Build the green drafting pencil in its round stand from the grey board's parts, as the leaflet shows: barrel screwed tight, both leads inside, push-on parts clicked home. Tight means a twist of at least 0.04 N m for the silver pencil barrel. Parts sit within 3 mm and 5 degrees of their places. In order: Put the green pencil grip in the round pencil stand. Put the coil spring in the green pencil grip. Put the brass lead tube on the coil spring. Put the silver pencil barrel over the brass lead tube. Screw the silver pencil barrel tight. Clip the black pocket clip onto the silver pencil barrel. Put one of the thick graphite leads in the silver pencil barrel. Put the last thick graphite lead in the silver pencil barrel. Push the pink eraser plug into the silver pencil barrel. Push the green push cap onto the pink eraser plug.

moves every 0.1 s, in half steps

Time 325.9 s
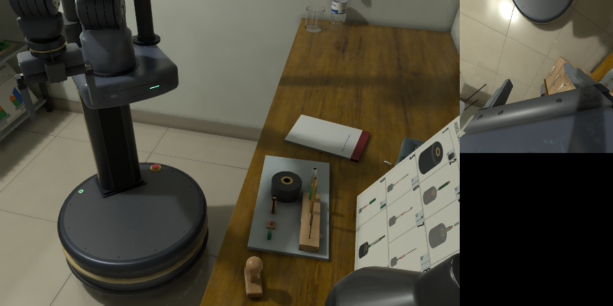C538 R415620435499600500587501549110e413515506

hold
B504501500
B516502500
B531503499
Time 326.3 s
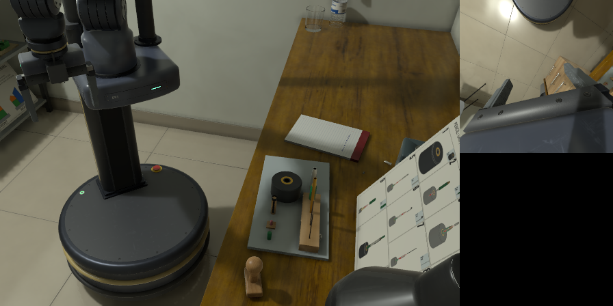C538 R417620432500600499587501549110e414515504

B544505499
R502502496 B553506499
B556506500
B554506499
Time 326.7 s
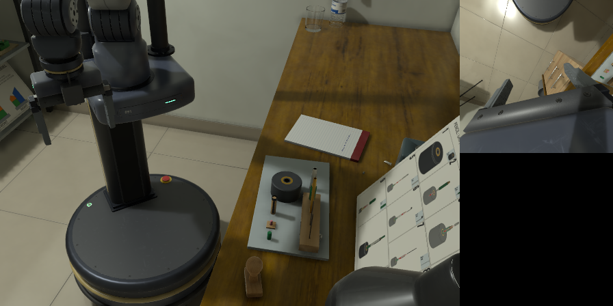C538 R430621413499600500587501548110e426515486

B549506499
B538505499
B526503500
hold
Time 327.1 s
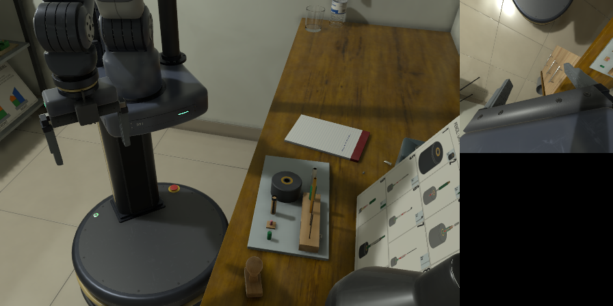C538 R438621401499600500588501548110e436515472

hold
hold
hold
R504500500500500500460
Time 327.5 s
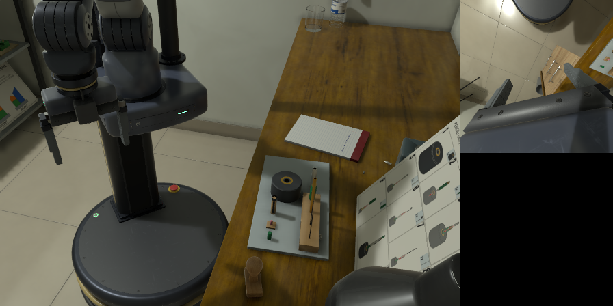C538 R438621401499600500588501548110e436515472

R518496506500500500460
R540494511500502500460
R568500517500504500460
R590508521500504500460
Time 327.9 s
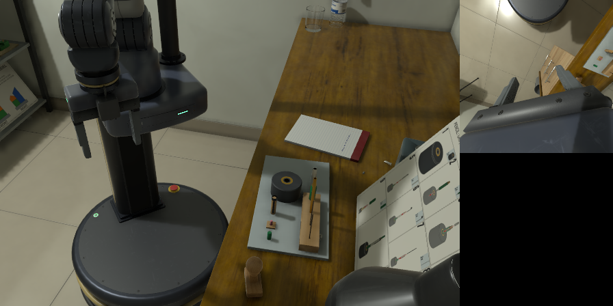C538 R449620404499600500588501547076e439514473

R600512523500502500460
R604516525500502498460
R604520525500504498460
R604520523500504498500
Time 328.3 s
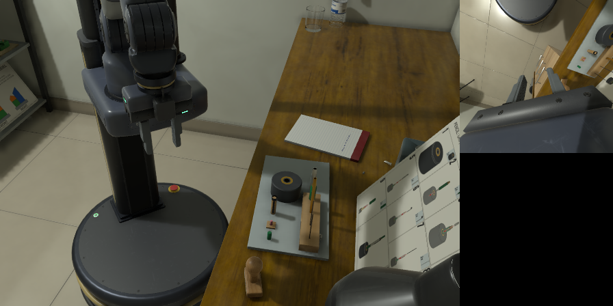C538 R471624409499600499590501545040e446515473

R606522523500504498500
R604524523500504498500
R602526523500504500500
R604526523500504500500
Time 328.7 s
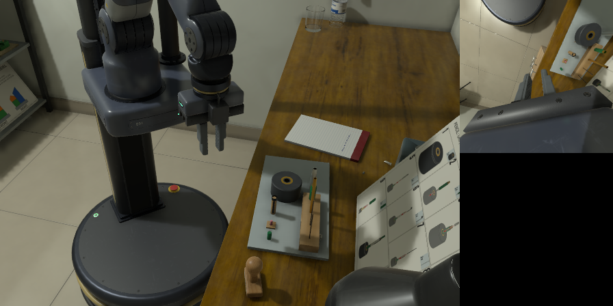C538 R494630415499600499591502542022e456517471

R602528523500504498500
R600532523500504498500
R600534523500504498500
R600536523500504498500
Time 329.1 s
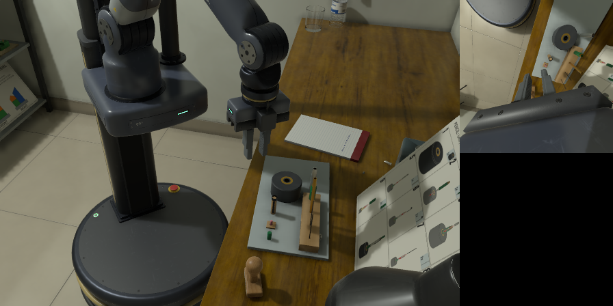C538 R516637420499600499592501539022e469523468

R600538521500504498500
R598542521500504498500
R590548521500504498500
R586554521
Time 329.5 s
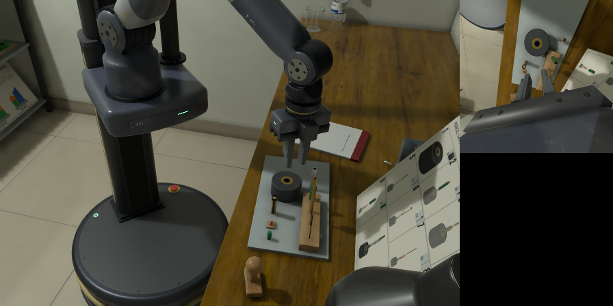C538 R537647425499600499593501536022e483532465

R570554515500502498500
R554554513500504498500
R532548506
R514536504
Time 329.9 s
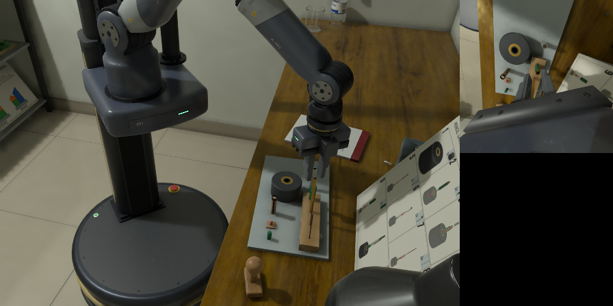C538 R547658428500600499594501534022e494542463

R502518502
hold
hold
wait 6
R496496500
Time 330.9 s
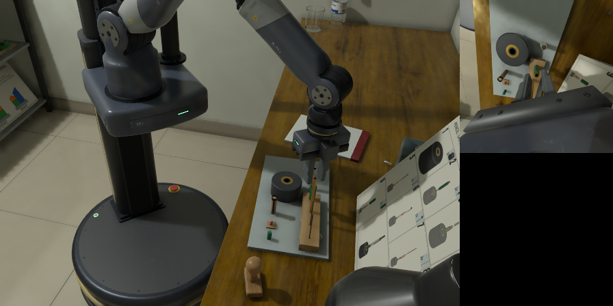C538 R547660428500600499594500535022e495544463

hold
hold
hold
R498504496500502500500
R498512494
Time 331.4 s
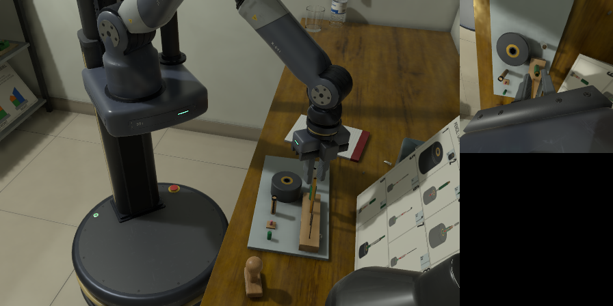C538 R547660427500600499594500534022e495544463

R498528494
R500540498
R500532500
R498514502
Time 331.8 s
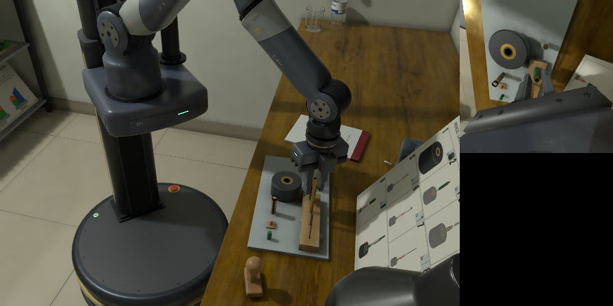C538 R547667427500600500594500534022e497548461

R498502500498500500500
hold
hold
R496498502500500500478
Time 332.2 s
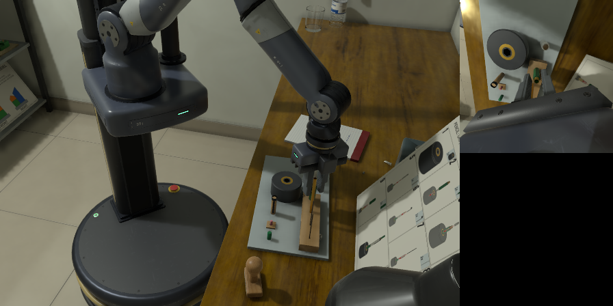C538 R547667427500600499594501534022e498548461

hold
R498498500
hold
hold
hold
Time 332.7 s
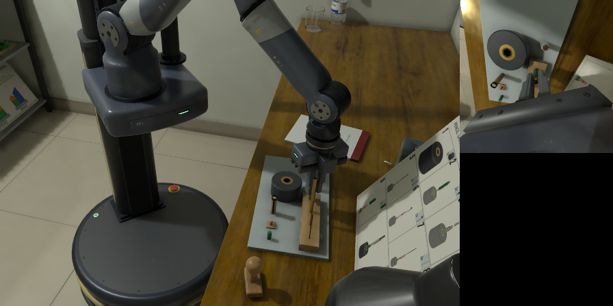C538 R547667427500600499594501534011e498548461

R496482500
R496464500500502500500
R494450502500508500500
R492446508500516500500
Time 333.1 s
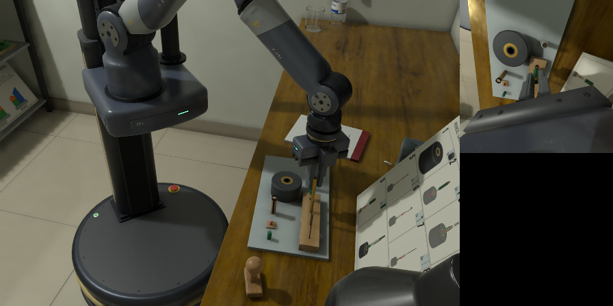C538 R547661427499600499595501531011e495545462

R482450514500526500500
R470460522500530500500
R460470525500532500500
R458480529500532500500
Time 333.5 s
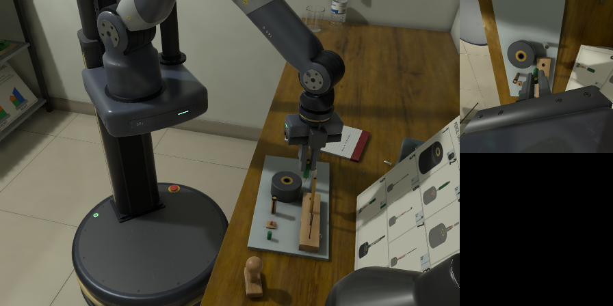C538 R541653431500600499599501511011e489536466

R458498529500532500500
R460510529500532500500
R472520520500526500500
R486520510500518500500
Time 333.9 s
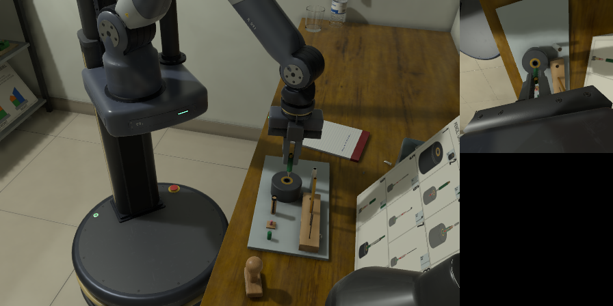C538 R534654436500600499599500488011e486533469

R494514502
hold
hold
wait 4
R500502504
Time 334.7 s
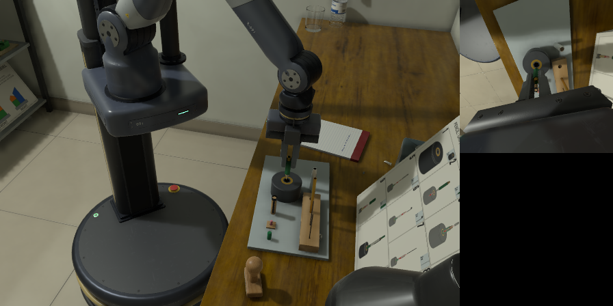C538 R533656436499600499599500484011e487533468

R500506508502500500500
R500516506
R498522502
R498524500
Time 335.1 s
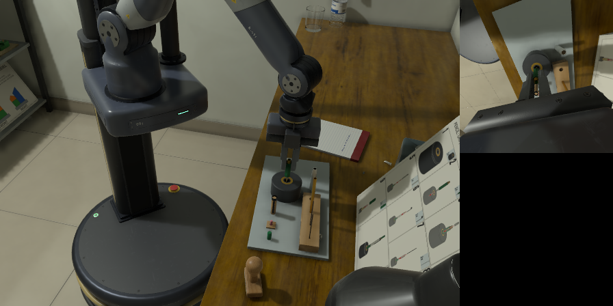C538 R534659437499600500599501485011e489535467

R498520500
R498516500
R498510500
R498514500
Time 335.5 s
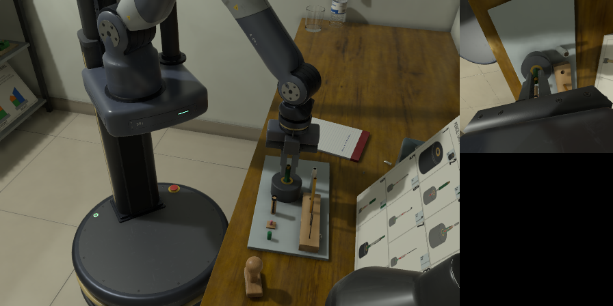C538 R534663437499600500599501485011e491537466

R498518500
R498518500
R498512500
R498516500
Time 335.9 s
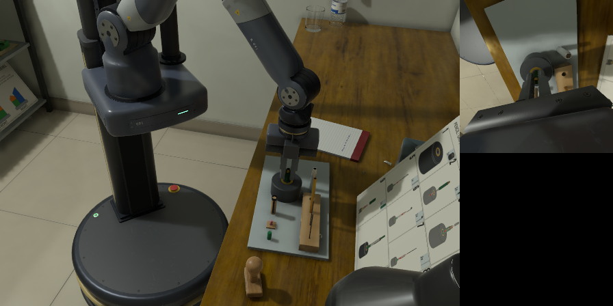C538 R534666437499600500599501484011e492539465

R496522500
hold
hold
R496510500
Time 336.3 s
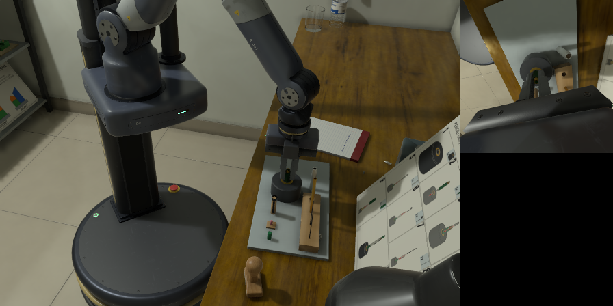C538 R534666437500600500599500484011e492539465

R496502500500500502511
R496500500
hold
hold
R498494502
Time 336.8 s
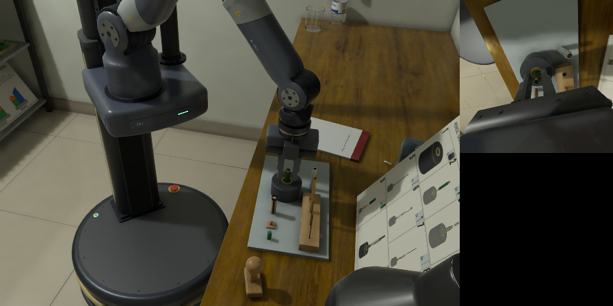C538 R534666437499600500599501484022e492539465

R498480502
R498460500500496498495
R502436492500482498500
R506424482500464500500
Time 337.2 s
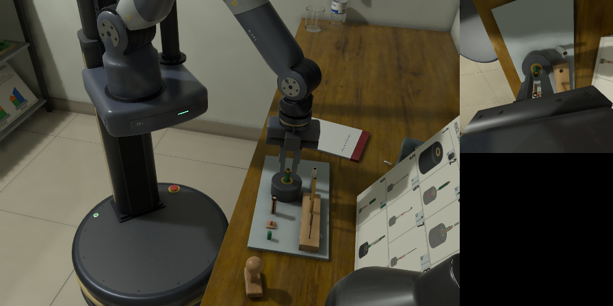C538 R534658437500600500600500490017e488535467

R514428464500450500500
R521442448500444500500
R527456432500442500500
R531472426500440500500
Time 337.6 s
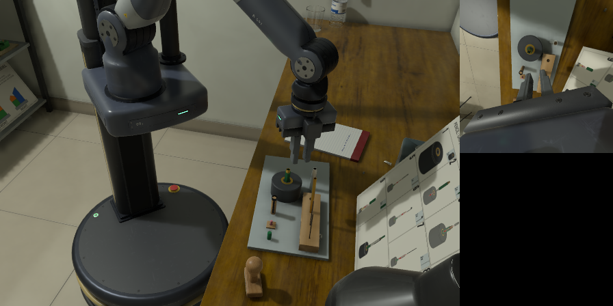C538 R539645426499600499595501530017e486534466

R531494424500440500500
R531512422500440500500
R529534428500442500500
R525550438498442498500
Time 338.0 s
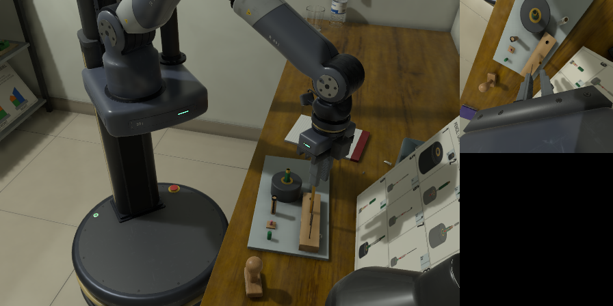C538 R546648410499600500573501568017e491545456

R521564452498440498500
R514572464498442498500
R508574476500446500500
R504568486500452500500
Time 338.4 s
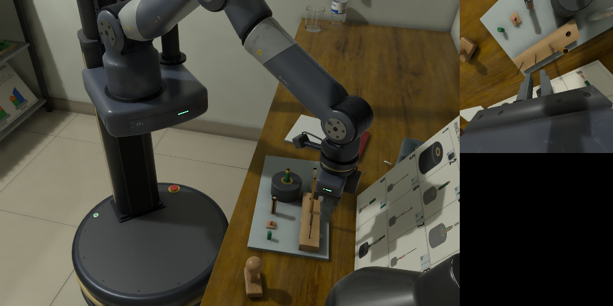C538 R550661402499600499542501591017e496559449

R502552496498462498500
R500536500498474498500
R498516500500488498500
R498504500500496500500
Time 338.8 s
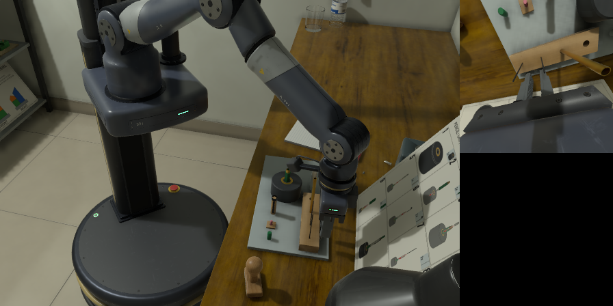C538 R551672401500600499518501598017e498564447

hold
R498498502
hold
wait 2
R498508502
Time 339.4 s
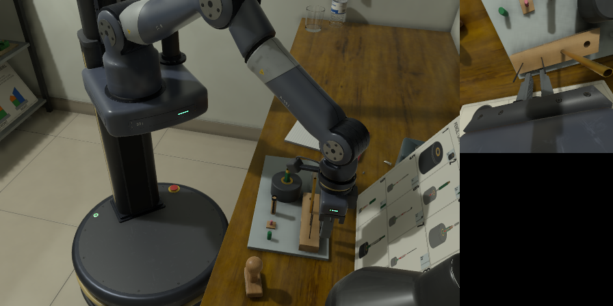C538 R550672401500600499518501598017e498564447

R498520502
R498522502
R498520500
R498522500500500500483
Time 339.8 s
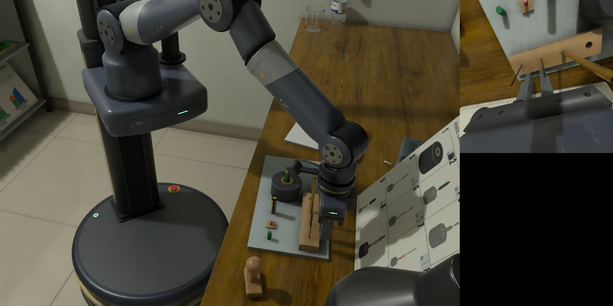C538 R550674401500600499518501598017e499566447

hold
R498522500
hold
hold
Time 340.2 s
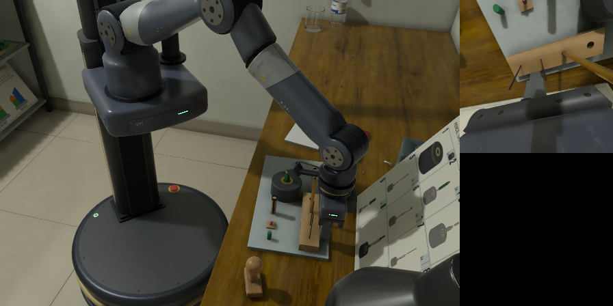C538 R551675401499600499518501598000e499567447

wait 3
R498504500
R498498500
R498494500
R498492500500500498517
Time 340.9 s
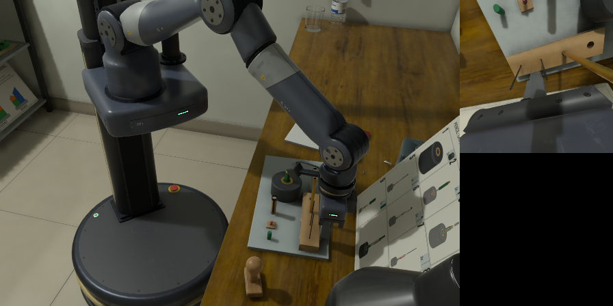C538 R551675401499600499518501598000e499567447

R498492500
hold
hold
hold
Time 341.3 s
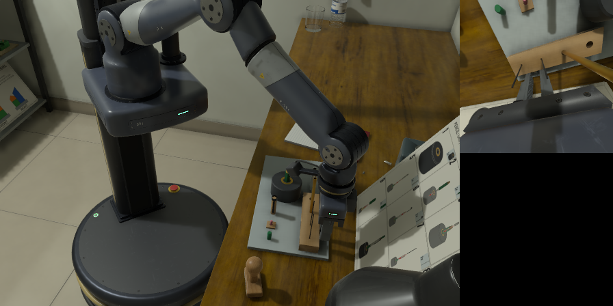C538 R551674401500600499518501598017e499566447

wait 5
R498504500
R498510500
R498510500
R498508500
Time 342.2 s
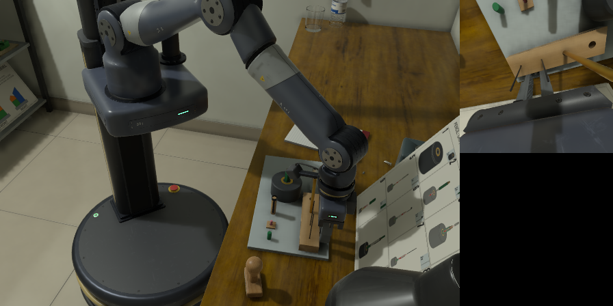C538 R551676401500600499518501598017e499567446

hold
hold
hold
R498498502498500500483
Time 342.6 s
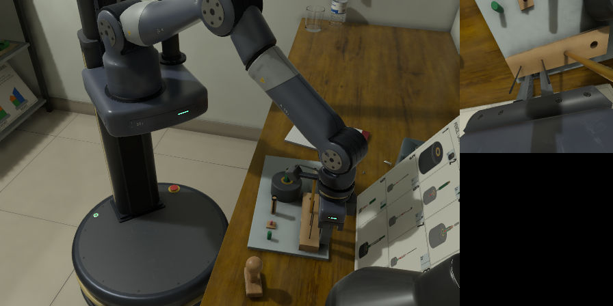C538 R551677401500600499518501598017e499568446

hold
R498498500500500500500
hold
hold
